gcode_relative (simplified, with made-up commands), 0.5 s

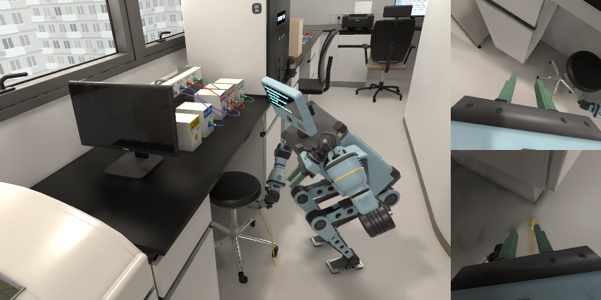R 340 -416 116, 17 -59 -79, -97 -25 -2, 34. L 441 356 817, 61 -11 -79, -17 -98 0, 38. Base. Camera 835 1354 1504, -13 -88 -45, -98 17 -6

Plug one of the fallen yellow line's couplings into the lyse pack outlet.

T1 G91 G1 X-4.6 Y-37.2 Z-57.4 A0.7 B-0.1 C-6.2 S34.4
